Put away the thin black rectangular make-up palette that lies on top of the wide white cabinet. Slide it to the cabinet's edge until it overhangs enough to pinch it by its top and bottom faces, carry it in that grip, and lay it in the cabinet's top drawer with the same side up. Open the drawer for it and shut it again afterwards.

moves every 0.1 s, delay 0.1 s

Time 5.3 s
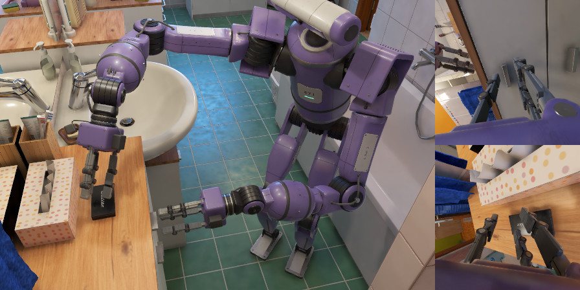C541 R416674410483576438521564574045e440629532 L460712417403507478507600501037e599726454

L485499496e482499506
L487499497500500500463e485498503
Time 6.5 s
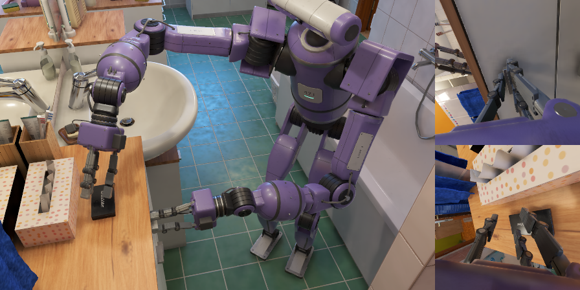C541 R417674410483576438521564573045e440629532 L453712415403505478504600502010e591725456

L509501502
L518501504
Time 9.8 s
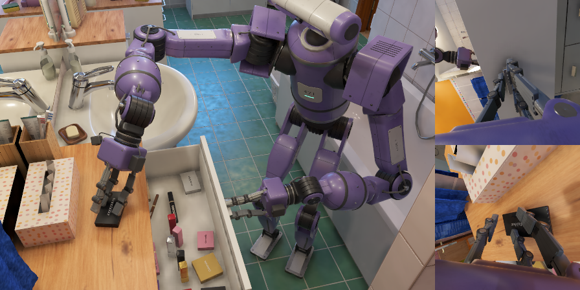C541 R425681404463576447544564562043e442630520 L505712427403504478504600501010e642728468

R515501490500519500500
R515501490501519500500
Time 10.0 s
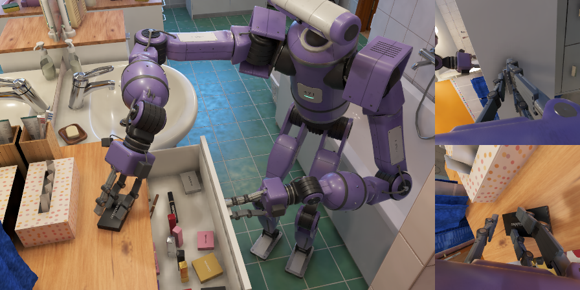C541 R429681401454576455555564553043e445631510 L505712427403504478504600501010e642728468

R515501490501519500500
R515501490500519500500
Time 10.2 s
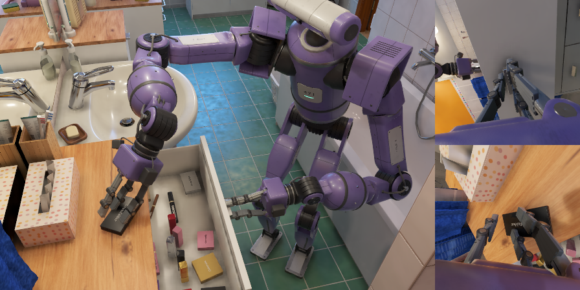C541 R433681399448577462562564545043e448631503 L505712427403504478504600501010e642728468

R515501490500519501500
R515501490500519500500
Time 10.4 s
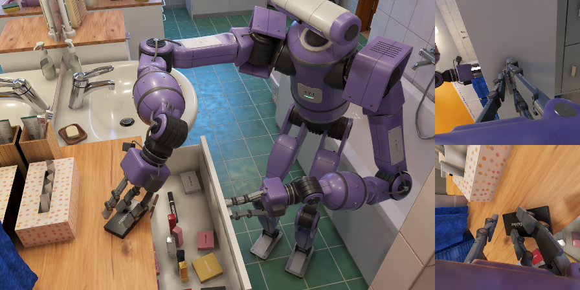C541 R436681397443577470568564536043e452632496 L505712427403504478504600501010e642728468

R515501490500519500500e523499466
R515501491500518500500
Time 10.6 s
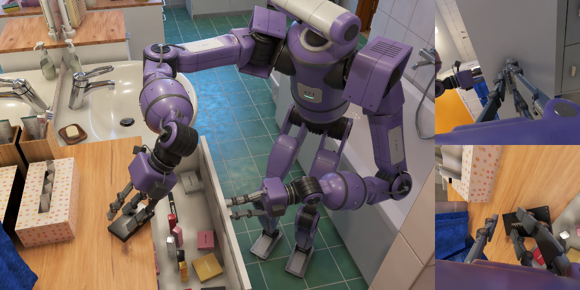C541 R438681396440577476571564528043e454632492 L505712427403504478504600501010e642728468

R515501491500516500500
R513501492500514500500
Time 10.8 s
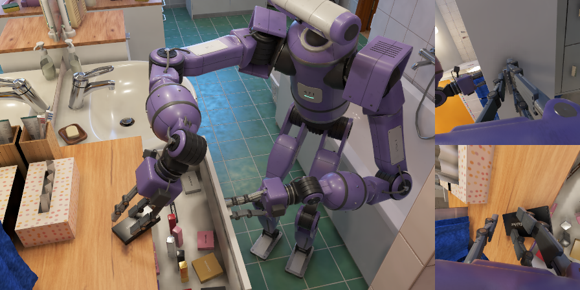C541 R442681393437577487575564515043e462632482 L505712427403504478504600501010e642728468

R511501493500513500500
R508501495500510500500
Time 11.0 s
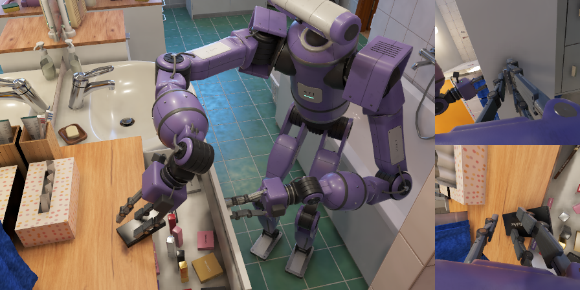C541 R445681392436577492576564509043e465632479 L505712427403504478504600501010e642728468

R506501496500506500500
hold
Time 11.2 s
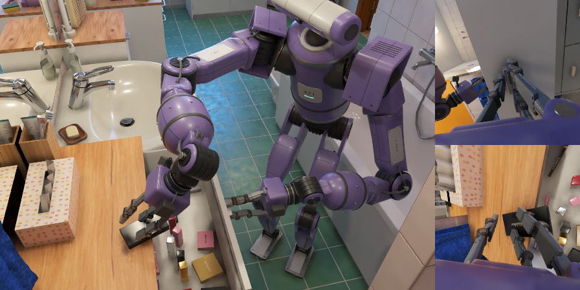C541 R447681391436577498577564503043e469633475 L505712427403504478504600501010e642728468

hold
hold
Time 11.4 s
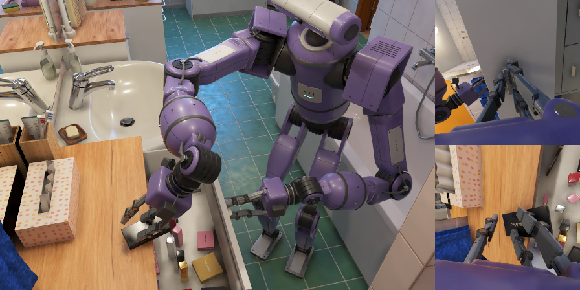C541 R447681391436577499577564501043e470633474 L505712427403504478504600501010e642728468

R499497500
R500492500
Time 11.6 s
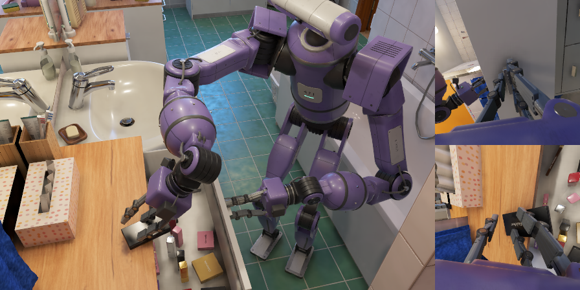C541 R447681391436577499577564501044e470633474 L505712427403504478504600501010e642728468

R502487500500499500500
R508486501500497501500
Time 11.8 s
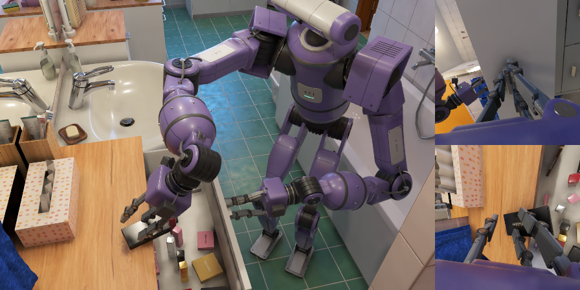C541 R447679391436577499577564501044e470632474 L505712427403504478504600501010e642728468

R523496504498492501500
R536508508497487502500
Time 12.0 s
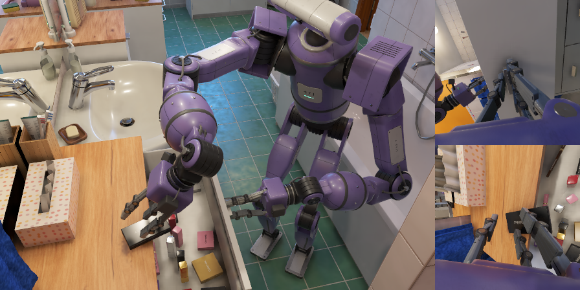C541 R450676391435576496576565504045e468630476 L505712427403504478504600501010e642728468

R534514510497486505500e485503515
R527514509496487508500e489502511
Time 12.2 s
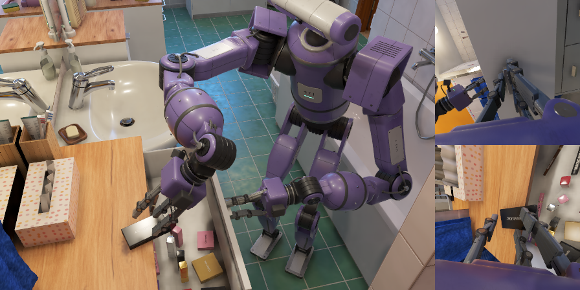C541 R459678394434574486574567510045e464631480 L505712427403504478504600501010e642728468

R517512508496489511500e492504508
R510510507496491513500e495504505
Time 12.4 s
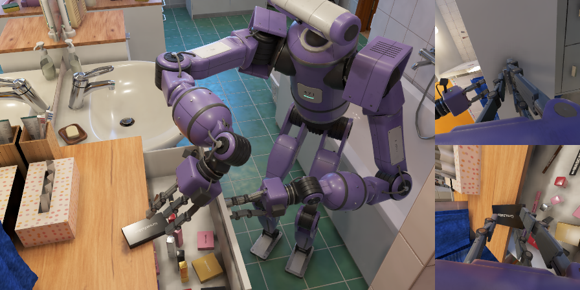C541 R463680395432570479569571514045e463631481 L505712427403504478504600501010e642729468

R506509507496492515500e497503503
R506510508496491515500
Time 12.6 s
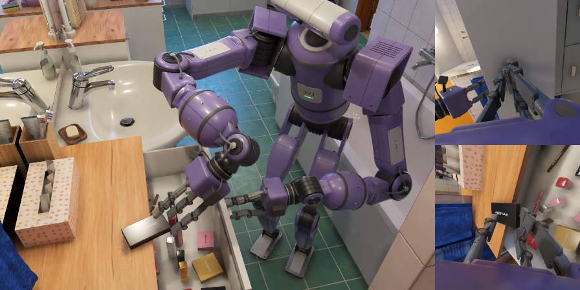C541 R466682397427562472560578516045e462632482 L505712427403504478504600501010e642728468

R506509508496491515500
R505509507496492515500
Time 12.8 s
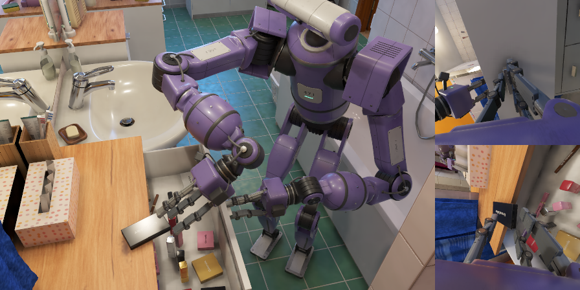C541 R467684399422552464549585517045e461633483 L505712427403504478504600501010e642729468

R505509506496493514500
R504508505496494512500
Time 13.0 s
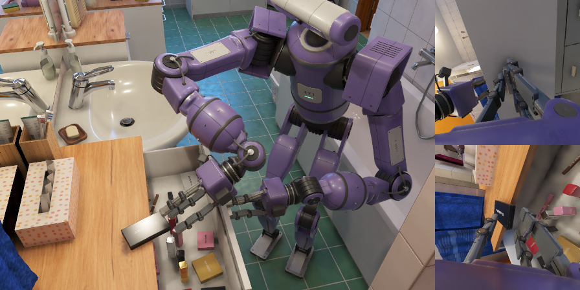C541 R468686400419541458538591516045e461635483 L505712427403504478504600501010e642729468

R503505504498495508500
R502503502499497505500
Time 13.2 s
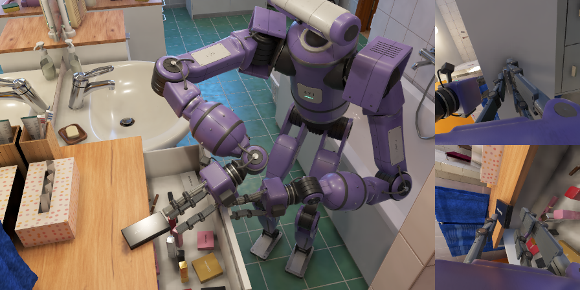C541 R469688402418532452528595515045e461637483 L505712427403504478504600501010e642729468

hold
hold
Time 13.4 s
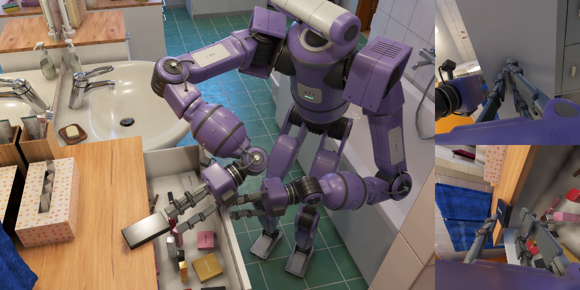C541 R470689402418528450524596515045e461637483 L505712427403504478504600501010e642729468

hold
hold
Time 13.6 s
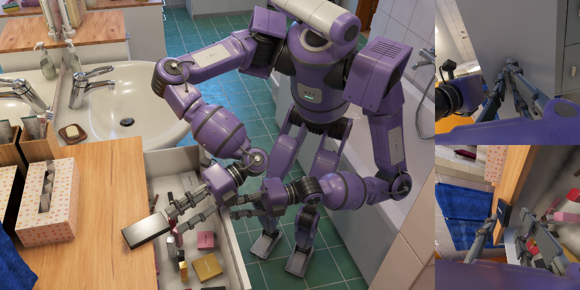C541 R470689402418528450523596515045e461637482 L505712427403504478504600501010e642729468

hold
R497501499
R493501497500499500500
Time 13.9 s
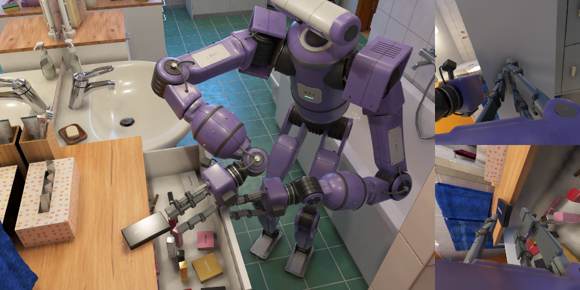C541 R470689402418528450523596515045e461637482 L505712427403504478504600501010e642729468

R489502494500498500500
R486503493500498500500
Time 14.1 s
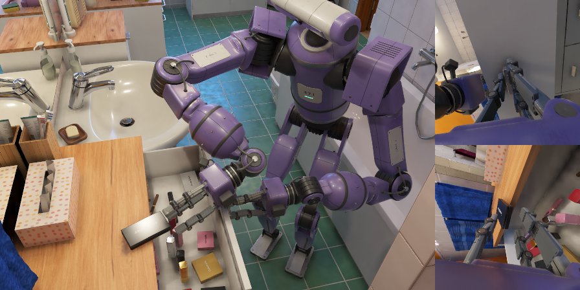C541 R467689401419528449523596515045e460637484 L505712427403504478504600501010e642729468

R486504493500498500500
R488503494500498500468e497497504
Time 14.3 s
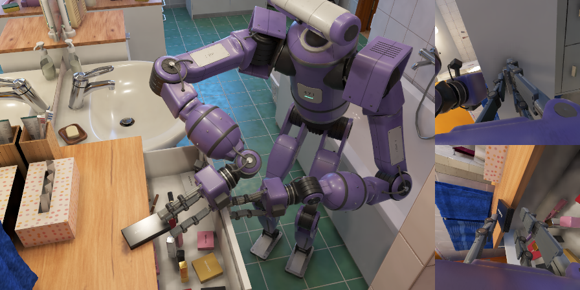C541 R465690400419527448523596515045e459637484 L505712427403504478504600501010e642729468

R491502495
R495500496500499500500
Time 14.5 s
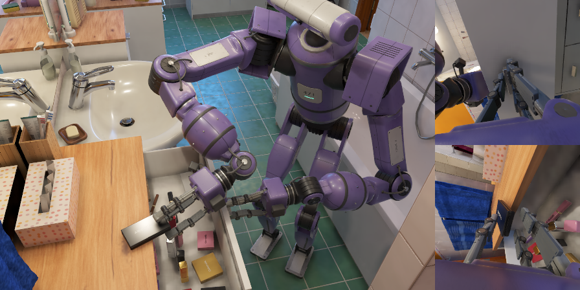C541 R462690399420527447523596515045e459637485 L505712427403504478504600501010e642729468

hold
R499499500
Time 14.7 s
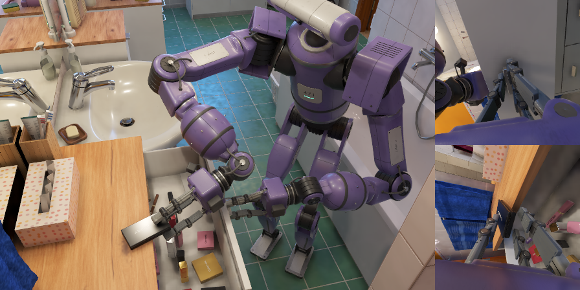C541 R461690398420527446523596515023e458637486 L505712427403504478504600501010e642729468

R500497500
R500497500
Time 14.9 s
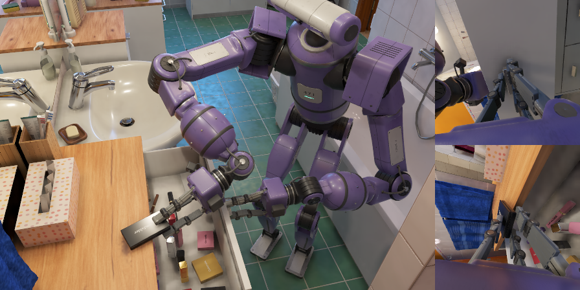C541 R461689398420526446522596515022e458636486 L505712427403504478504600501010e642729468

R500496500
R500493500
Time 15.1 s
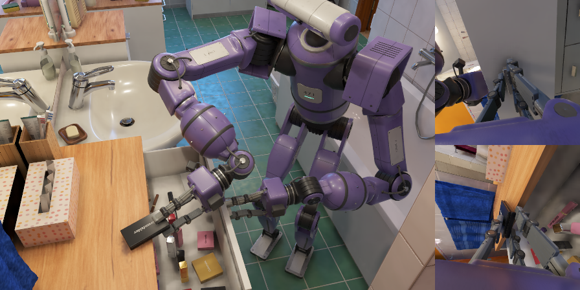C541 R461688398420526446521597515020e458636486 L505712427403504478504600501010e642729468

R502490501501500498492
R503487502501500498504
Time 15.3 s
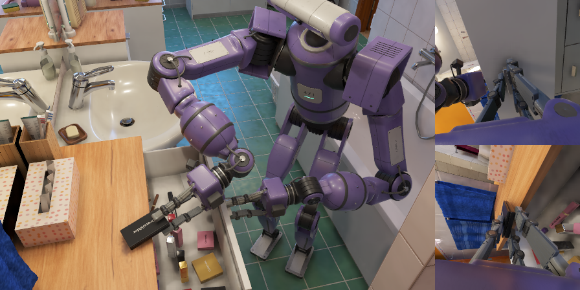C541 R461686398420526446522597515018e458635487 L505712427403504478504600501010e642729468

R503486502
R503485501
